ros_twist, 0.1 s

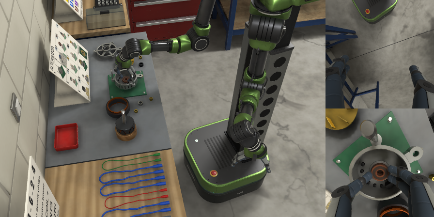R 539 -276 62, -1 1 -100, -76 65 1, 32, tips 0 -25 146, 12 25 146, -12 24 147. L 198 481 100, 0 0 -100, -81 59 0, 126, tips 0 75 145, 12 -74 147, -12 -74 147. Base. Camera 798 1129 1439, -20 -62 -76, -94 34 -3

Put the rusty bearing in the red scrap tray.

right_twist: {linear: {x: 0.000, y: 0.000, z: 0.000}, angular: {x: 0.00, y: 0.00, z: 0.00}}
right_gripper: {position: 0.024}
right_thumb: {thumb_x: 0.000, thumb_y: -0.018, thumb_z: -0.004}
right_index: {index_x: 0.000, index_y: -0.024, index_z: 0.005}
right_middle: {middle_x: 0.000, middle_y: -0.026, middle_z: 0.000}
left_twist: {linear: {x: 0.000, y: 0.000, z: 0.000}, angular: {x: 0.00, y: 0.00, z: 0.00}}
left_gripper: {position: 0.126}
left_thumb: {thumb_x: 0.000, thumb_y: 0.000, thumb_z: 0.000}
left_index: {index_x: 0.000, index_y: 0.000, index_z: 0.000}
left_middle: {middle_x: 0.000, middle_y: 0.000, middle_z: 0.000}
cmd_vel: {linear: {x: 0.000, y: 0.000}, angular: {z: 0.00}}
